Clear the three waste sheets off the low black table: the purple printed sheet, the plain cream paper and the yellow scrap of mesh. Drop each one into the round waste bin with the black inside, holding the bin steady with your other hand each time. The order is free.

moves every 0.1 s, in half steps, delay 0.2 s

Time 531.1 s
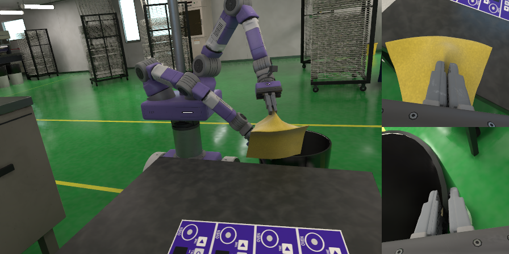C519 R578649547561567457428523435015e487562590 L568582507497564423400500504006e551480586

L573514581500486500500e519504521
L567518586500486500500
L560524591500486500500
L553526591500486500500
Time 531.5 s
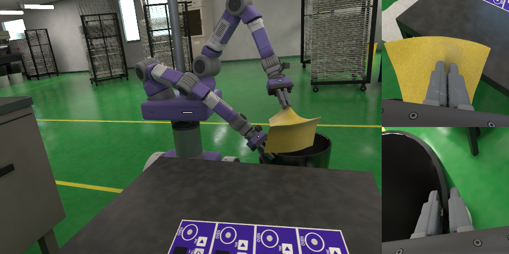C519 R578649547561567457428523435015e487562590 L586583524505564423400500493006e554480590

L548530594501486498500
L543532598501486498500
L537536598500488500500
L531544596500488500500
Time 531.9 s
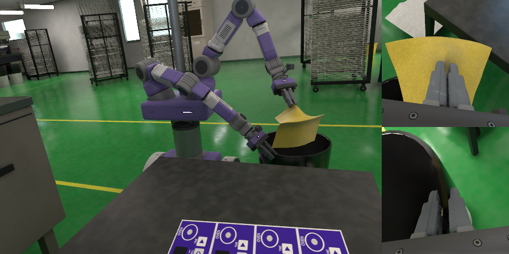C519 R578649547560567457428523435015e487562590 L598589544514564424402500482006e560483593

L526558590502488501500
L520570577502490501500
L514586560504494501500e562574508
L509600540506496499500
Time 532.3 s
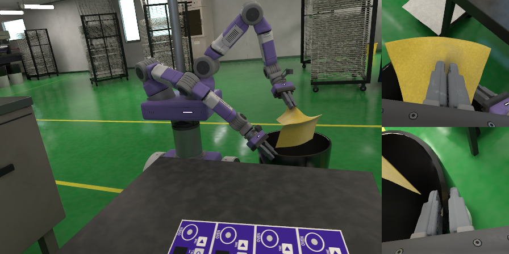C519 R578649547560567457428523435015e487562590 L605599565520564426404500473006e570491594

L504608521506496502500
L501610508506498502500
L499602502507500501500
L499592502507500501500
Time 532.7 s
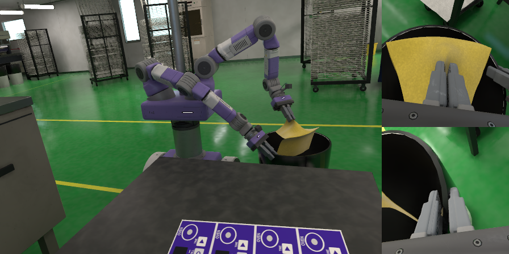C519 R578649547560567457428523435015e487562590 L607620575522567429405500470006e583510595

L500574500
L500554500503500502500
L500528500
hold
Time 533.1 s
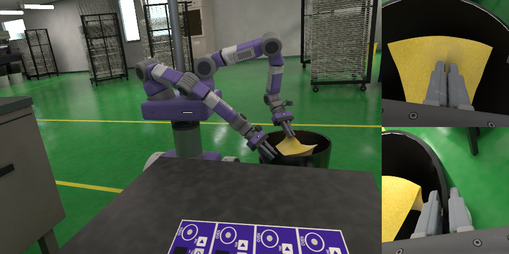C519 R578649547560567457428523435015e487562590 L607640575522570432405500470006e589528593

L499500502501498498500
hold
hold
hold
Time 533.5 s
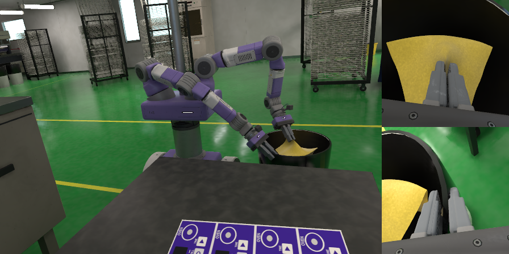C519 R578649547560567457428523435015e487562590 L607643575522571433405500470006e589531593

hold
hold
hold
hold
L500498500500500500540
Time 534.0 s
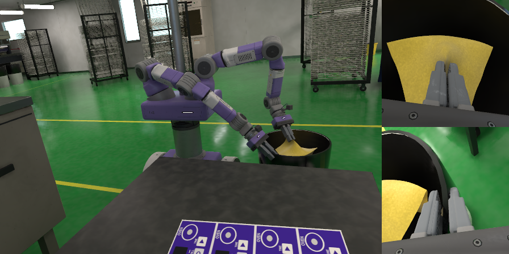C519 R578649547560567457428523435015e487562590 L607643575522571433405500469006e589530593

L501498498500500500540
L500498500500500500540
L500498500500500500540
L500498500500500500540
L500498500500500500540
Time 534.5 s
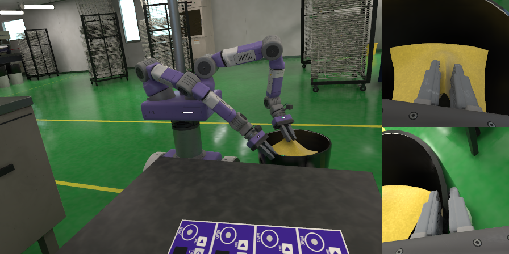C519 R578649547560567457428523435015e487562590 L607643575522571433405500469026e589530593

L500498500500500500534
L500494500
L500478500
L501458498497500500500
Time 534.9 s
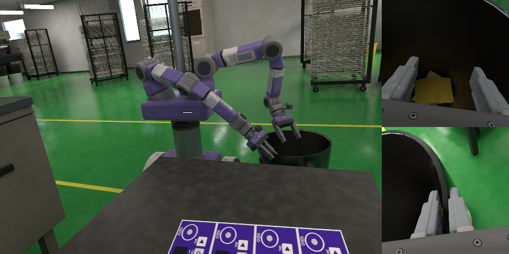C519 R578649547560567457428523435015e487562590 L607643575522571433405500469083e589530593

L499432494496502499500
L497414488494502498500
L491404470494502498500
L486406453496504499500
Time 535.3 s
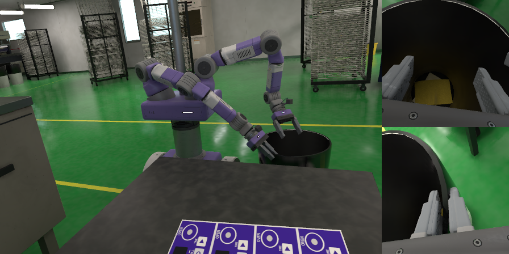C519 R578649547560567457428523435015e487562590 L607633575522569431405500470088e587521593

L475422432496508499500
L469440414496508499500
L465456403496510499500
L461466401497510500500
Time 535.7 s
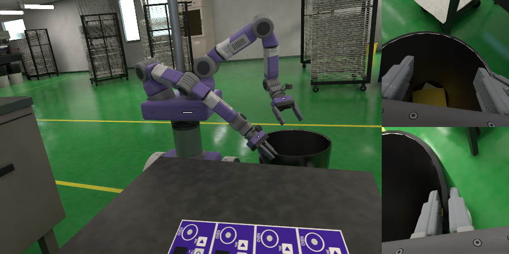C519 R578649547560567457428523435015e487562590 L604614565521567428404500473088e578503591

L457474400497510500500
L456476398496510499500
L451478400496512499500
L450480402497512500500
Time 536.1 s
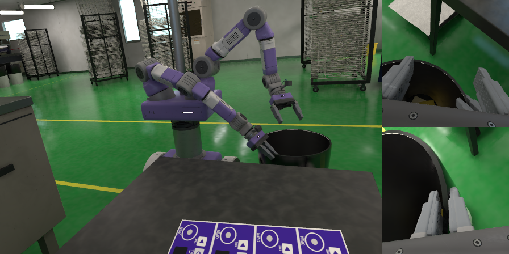C519 R578649547560567457428523435015e487562590 L595606544515565425402500480088e569495585

L445482402497510500500
L443482404497510500500e481496479
L441484407497512500500
L438486408496512499500
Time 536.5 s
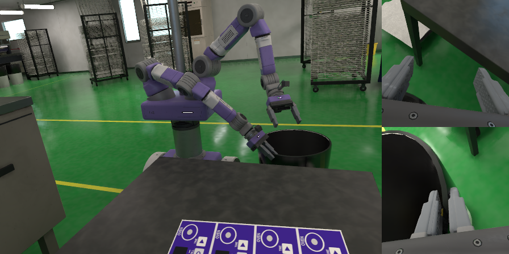C519 R578649547560567457428523435015e487562590 L584601522509563423401500488088e563492580

L432488408496512499500
L432492413497510500500
L427494414497510500500
L425494415497512500500
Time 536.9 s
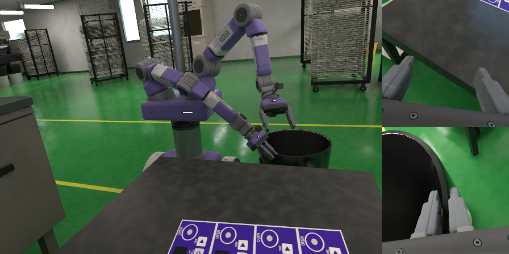C519 R578649547560567457428523435015e487562590 L570598501502561421400500497088e559493574

L422498418497512500500
L421500422497510500500
L417502424497510500500
L415502427497512500500e472526458
